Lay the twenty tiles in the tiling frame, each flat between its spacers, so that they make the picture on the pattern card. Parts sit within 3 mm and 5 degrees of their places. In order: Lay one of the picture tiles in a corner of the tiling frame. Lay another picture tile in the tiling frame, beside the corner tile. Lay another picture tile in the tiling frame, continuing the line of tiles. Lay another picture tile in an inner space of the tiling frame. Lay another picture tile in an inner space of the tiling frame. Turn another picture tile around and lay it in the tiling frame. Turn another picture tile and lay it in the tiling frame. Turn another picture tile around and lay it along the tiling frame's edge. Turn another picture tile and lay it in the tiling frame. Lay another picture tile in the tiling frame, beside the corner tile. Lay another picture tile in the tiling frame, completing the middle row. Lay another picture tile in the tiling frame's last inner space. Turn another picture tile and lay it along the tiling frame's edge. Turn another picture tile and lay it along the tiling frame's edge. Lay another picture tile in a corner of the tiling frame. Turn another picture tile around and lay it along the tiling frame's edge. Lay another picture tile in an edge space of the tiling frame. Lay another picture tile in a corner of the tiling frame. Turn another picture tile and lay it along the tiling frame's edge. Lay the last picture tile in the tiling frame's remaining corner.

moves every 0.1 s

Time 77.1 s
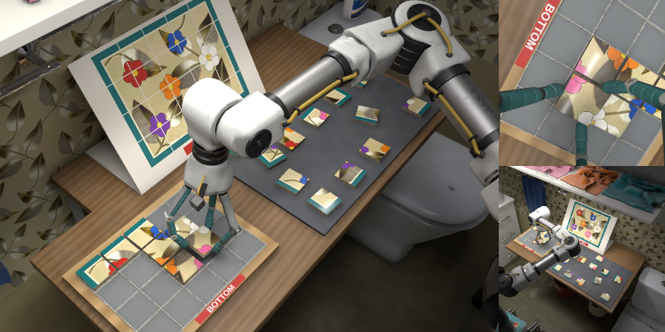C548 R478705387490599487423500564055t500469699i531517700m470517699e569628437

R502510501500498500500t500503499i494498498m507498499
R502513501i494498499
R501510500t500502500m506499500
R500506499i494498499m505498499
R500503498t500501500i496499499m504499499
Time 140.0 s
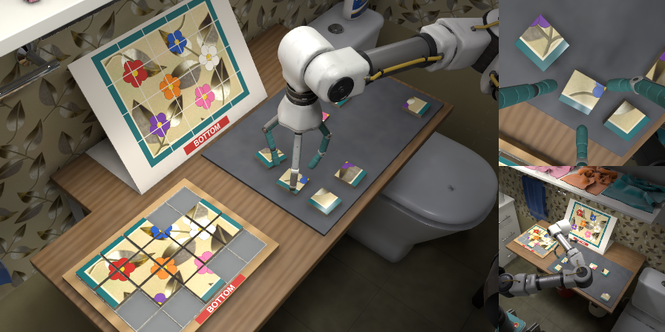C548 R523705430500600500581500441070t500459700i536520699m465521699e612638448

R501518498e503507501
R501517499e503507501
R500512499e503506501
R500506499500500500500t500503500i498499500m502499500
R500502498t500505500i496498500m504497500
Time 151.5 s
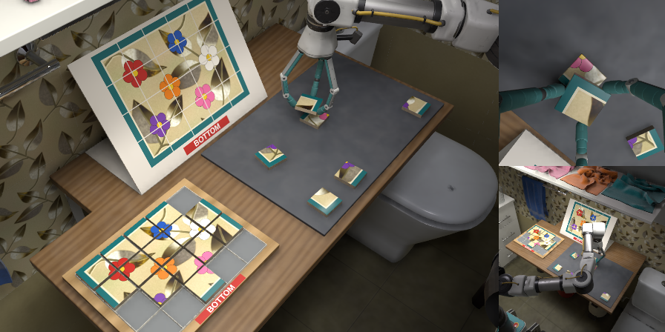C548 R532701478497600498466497406054t500470699i531518699m470517699e621636447

R445498445498470504500e465492501
R445499445498470504500e462492500
R445499445498470504500
R445498445499470504500
R445498445499470505500i492497499m509497499e456495495
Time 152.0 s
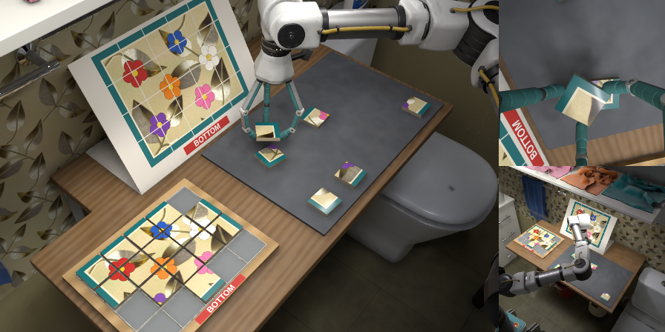C548 R507701455494600494512494401054t500470699i531518699m470517699e604632447

R446498445499470505500
R446499445499470505500
R445500445500470505500e450500489
R445502445500470506500e450502487
R446502446500471506500e452503485
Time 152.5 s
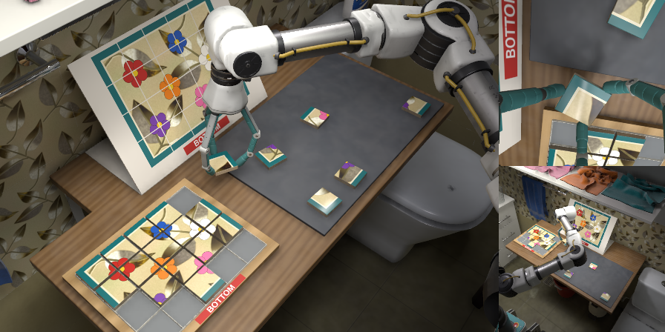C548 R482701431491599490554496416054t500470699i531518699m470517700e583631443

R452504450500474506500e454504484
R459505457500478505500e461506485
R470506469500484504500e472507489
R480506479500489503500e482508493
R490504489500494502500e492505497
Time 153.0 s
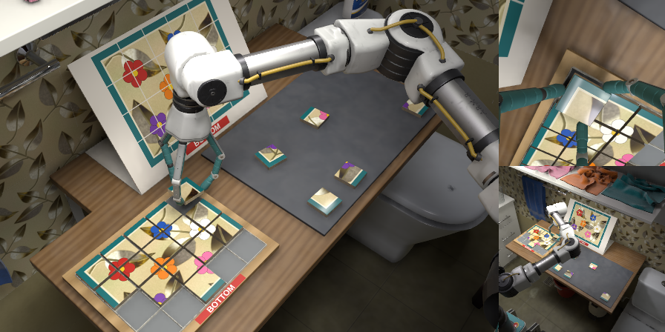C548 R467704417489599487576500434054t500470699i531518699m470517700e567632437

hold
Rt500503500i490497499m510496498
hold
hold
hold
R501504500500501500500i492497498m508497498
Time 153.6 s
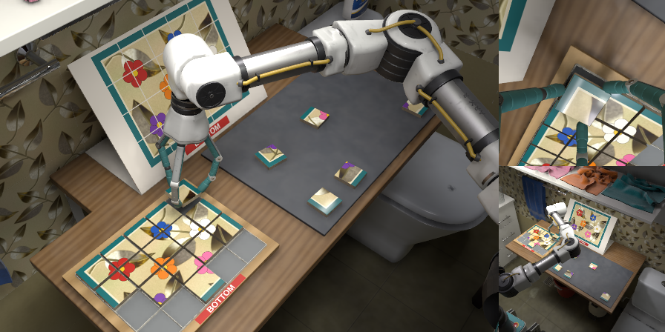C548 R466705416489598487576500435054t500470699i531518700m470517700e566632437

R501510500500502500500t500502499i493498498
R501512500t500502500m507498499
R500510500t500501500i494498499m506498499
R500506499500501500500
Ri496499500m505498499
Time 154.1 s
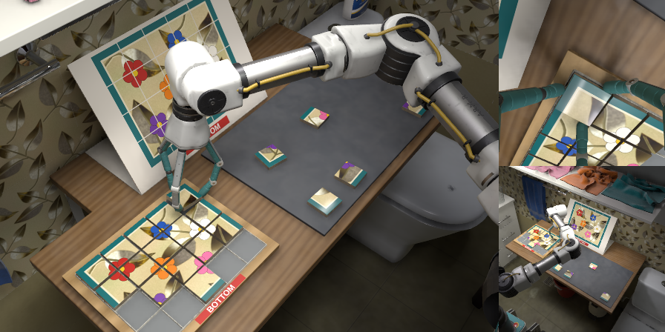C548 R466709417488598487575500434055t500469700i531518699m470517700e567635438

R501499498t500501500i498500500m502499500
R501498498t500499500i501500500m499500500
Ri501501500m499501500
R500497499t500498500i502501500m499501500
Rt500497500i502502500m498502500
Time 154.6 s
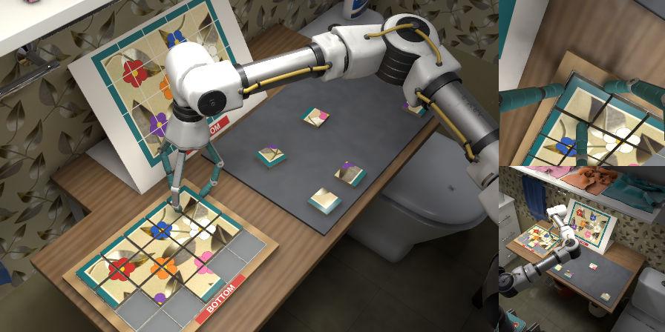C548 R467709417488598487575500434058t500468700i532519699m469518700e567635438

Rt500491500i506503500m495503500
Ri504502500m496502500
Ri501501500
Ri499499500
R501495498
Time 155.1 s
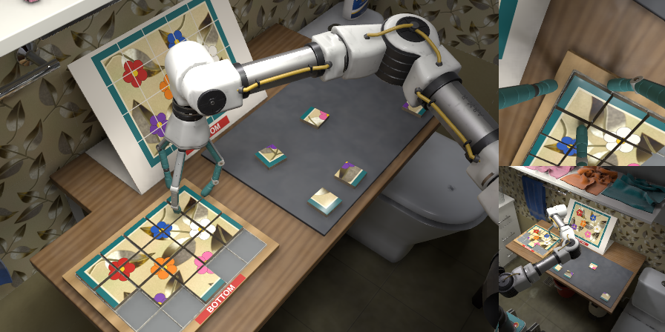C548 R466709417488598487575500434070t500459700i536521700m464520700e567635438

R501489498
R503484501
R508483505501500500500
R517484514501499499500e515492505
R529487524502499499500
